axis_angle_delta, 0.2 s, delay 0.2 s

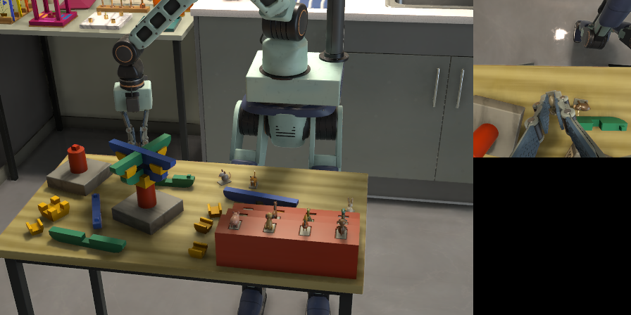R 323 -365 67, 0 -1 -100, -28 96 -1, 12. Base. Camera 1847 224 927, -85 -18 -49, -19 98 -3

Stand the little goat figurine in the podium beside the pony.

position: 1.8 7.8 5.1; rotation: -0.01 0.02 1.00 26.3; gripper: 0.0
base: 0.0 0.0 0.0
